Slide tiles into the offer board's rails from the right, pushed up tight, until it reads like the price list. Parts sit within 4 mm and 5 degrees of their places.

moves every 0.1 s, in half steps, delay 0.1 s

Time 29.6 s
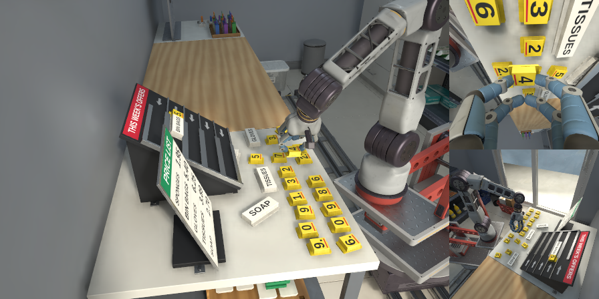C533 R542633466488587547401492488031t518477646i518524646m482508641r482493641e626545483

R403468538499500520500
R403468538499500523500
R405468539499500523500
R405468539499500523500
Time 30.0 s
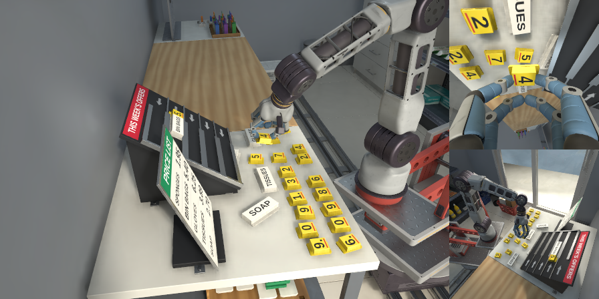C533 R521626474476586546403479489031t518477646i518524646m482508641r482493641e621545481

R403470538499500523500
R403468538499500523500
R403468538497500521500
R403468538497500521500
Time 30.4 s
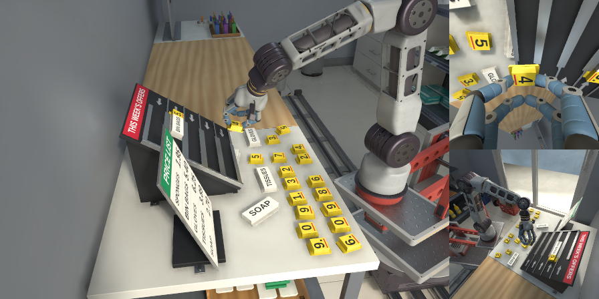C533 R501619482464582545407464490031t518477646i518524646m482508641r482493641e613546480

R403470538497500521500
R403470538499500520500
R403470538500500518500
R405474536498500517500
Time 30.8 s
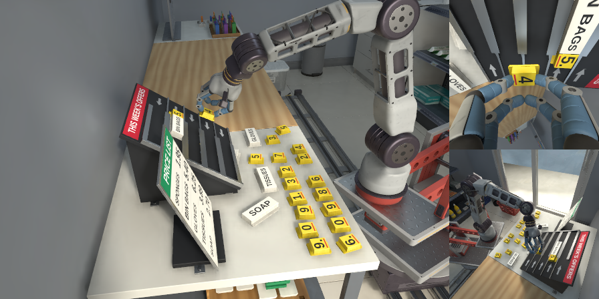C533 R480613490453577543413452491031t518477646i518524646m482508641r482493641e603548480

R409478535497500516500
R425492525498500511500
R448504513
R475506505502500504500
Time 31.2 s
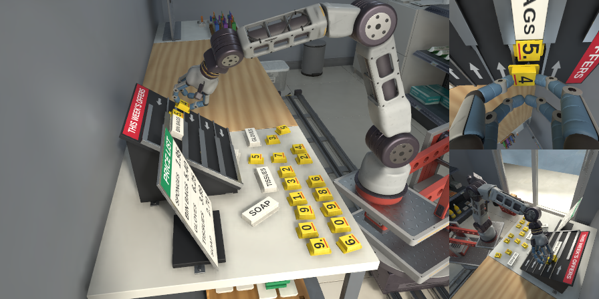C533 R463609497447573542417444492031t518477646i518524646m482508641r482493641e591552481

R492502501
hold
hold
hold
hold
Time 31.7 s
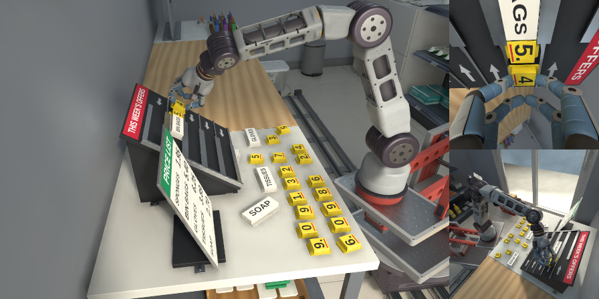C533 R461610497445572543418443492031t518477646i518524646m482508641r482493641e588554481

hold
hold
R501500498
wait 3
R492510503500498500500
R485520505500496500500
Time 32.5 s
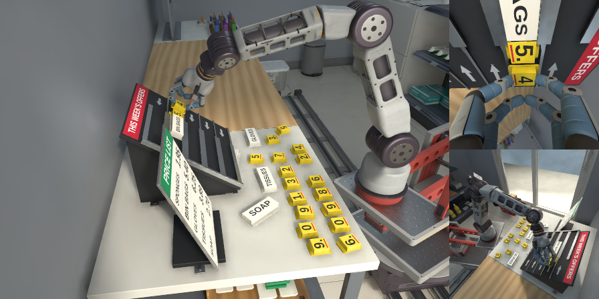C533 R461610497445572543418443492031t518477646i518524646m482508641r482493641e588553481

R486522504
R491512498
R498506493
R501502487
